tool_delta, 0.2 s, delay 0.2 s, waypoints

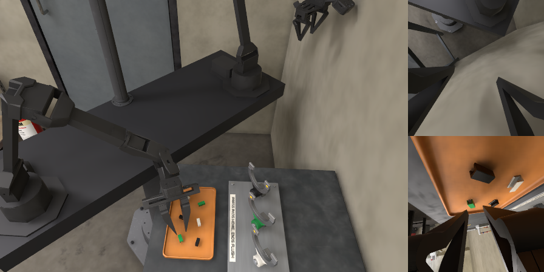R -73 723 392, 26 67 -69, 94 -1 34, 24. L 332 453 938, 1 100 3, 72 -3 69, 66. Camera 757, -1 70 72, 100 1 0

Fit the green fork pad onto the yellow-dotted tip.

R503495514500501501500
